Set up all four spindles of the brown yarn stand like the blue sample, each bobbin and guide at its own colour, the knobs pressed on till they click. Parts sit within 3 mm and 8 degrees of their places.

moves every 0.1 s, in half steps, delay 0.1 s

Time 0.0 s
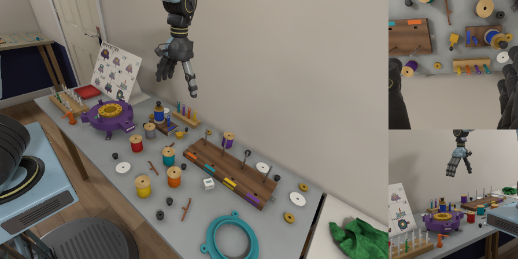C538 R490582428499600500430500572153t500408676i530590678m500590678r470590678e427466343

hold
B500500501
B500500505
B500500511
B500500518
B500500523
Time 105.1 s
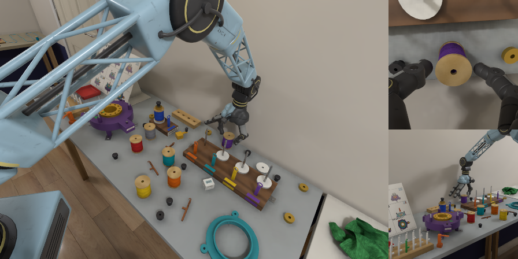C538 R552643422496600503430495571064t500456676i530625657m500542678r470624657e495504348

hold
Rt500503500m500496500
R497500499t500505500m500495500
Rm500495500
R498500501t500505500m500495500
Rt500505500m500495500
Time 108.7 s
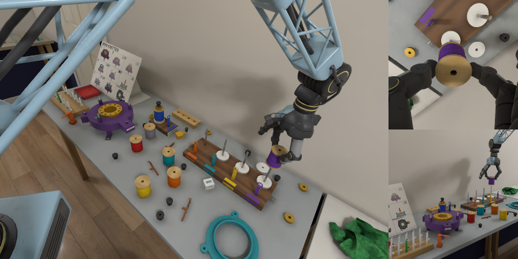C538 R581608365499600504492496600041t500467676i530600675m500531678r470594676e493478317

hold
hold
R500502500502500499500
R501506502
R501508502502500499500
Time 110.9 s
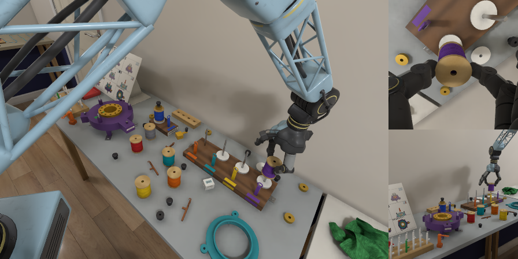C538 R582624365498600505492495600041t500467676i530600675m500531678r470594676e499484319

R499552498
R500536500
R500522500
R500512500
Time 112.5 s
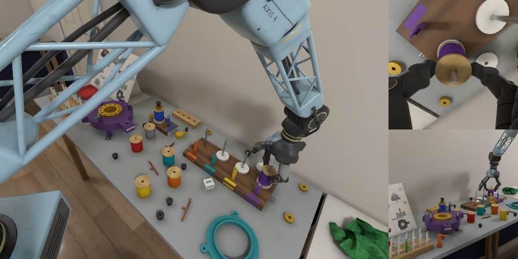C538 R582633365499600505492494600050t500463676i530603673m500535678r470598674e502489321

R497434499i500513490m500504500r500515491e473468495
R499434498t500498500i500511491r500511492
R500444500i500508493r500507494
R502456499r500506495
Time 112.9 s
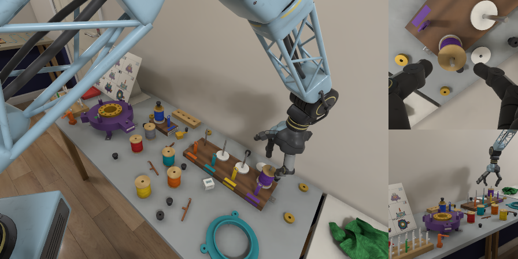C538 R581619365499600506492494600064t500455676i530621660m500542678r470619662e497482319

R500472500i500503498
R500482500
hold
hold
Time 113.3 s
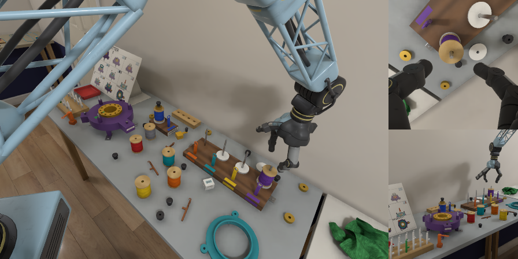C538 R582614365499600506492494600064t500455676i530625657m500542678r470625657e495480318

hold
hold
Rt500493503m500507502
Rt500477505m500523504
Rt500462503m500538502
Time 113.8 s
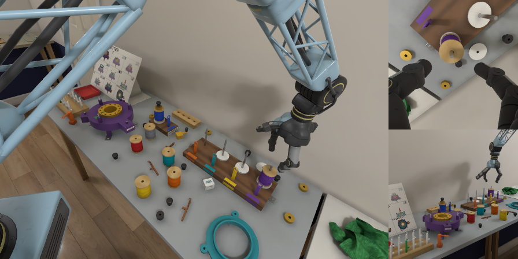C538 R582614365499600505492494600071t500452677i530625657m500546679r470624657e495480318

Rt500460498m500540498
Rm500527496
Rt500484496
hold
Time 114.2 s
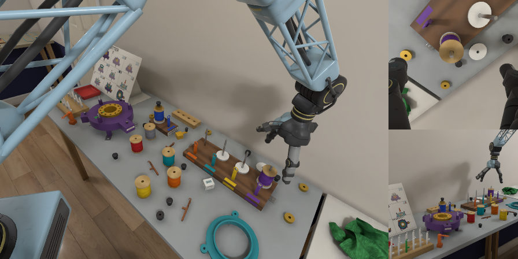C538 R582614365499600505492494600152t500413678i530625657m500588679r470624657e495480318

hold
R502502496500502500500t500500499m500499499
R504508491500506500500t500504500m500496500
R508516483500512500500t500508500m500492500
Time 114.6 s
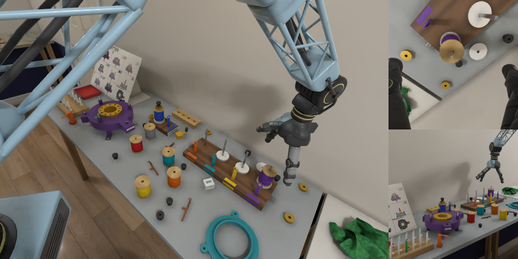C538 R582615364499600505494494600153t500410676i530625657m500588678r470624657e496481318

R513524475498516501500t500510500m500490500
R516530469497520499500t500510499m500489499
R518536465497522499500t500509499m500490499
R517536463499522498500t500507499m500490499
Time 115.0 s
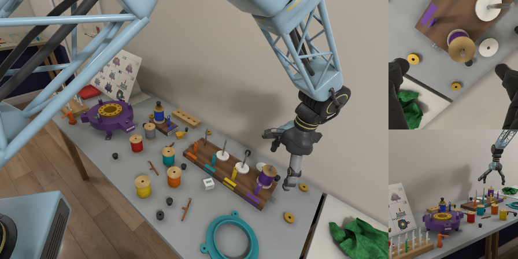C538 R585620359499600504505496600133t500420676i530625657m500576678r470624657e497483318

R519536462500524500500t500506500m500490500
R519536462498524501500t500506500m500489500
R519538462497524499500t500507500m500489501
R519536462497522499500t500508499m500488500
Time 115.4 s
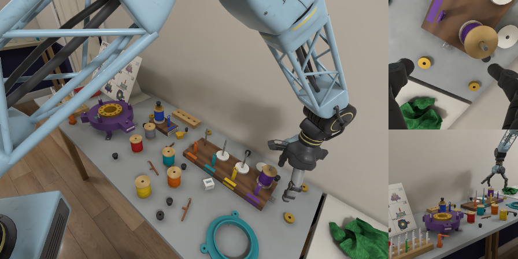C538 R589628351500600503524497597111t500429676i530625657m500562678r470624657e502487318

R517534463499522498500t500508499m500488500
R519536462499524498500t500508500m500488500
R519538462498524501500t500508500m500489496
R519536462498524501500t500509500m500489490
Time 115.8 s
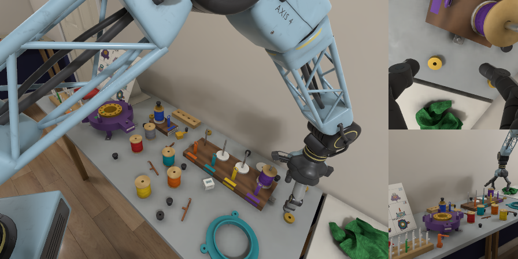C538 R592635344501600502538498592091t500436676i530625657m500550678r470624657e505491318

R519536462498522501500t500510500m500489486
R516532466497520499500t500510500m500490486
R513528473499518498500t500510499m500496492
R511522479500514500500t500510495m500496496
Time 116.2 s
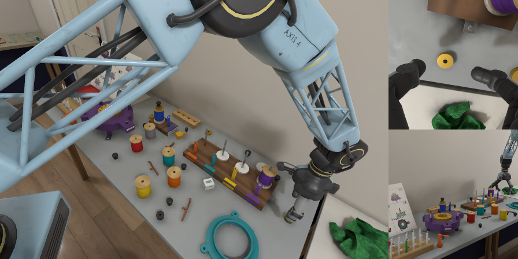C538 R596642337500600501552500586066t500446676i530625657m500535663r470624657e509496318

R510516482500512500500t500511489
R508512486t500511485
R503506493499504498500t500510487
R501502497t500503493
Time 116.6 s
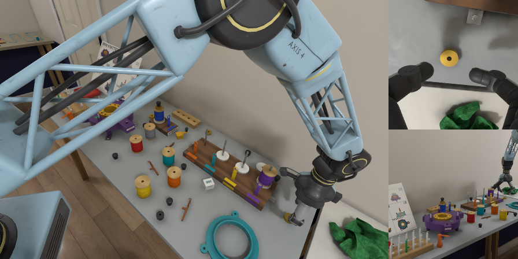C538 R598645334500600501558500582049t500460664i530625657m500533661r470624657e511499318

R500500500500502500500t500501497
Rt500500498
Rt500502499
Rt500500502m500495498
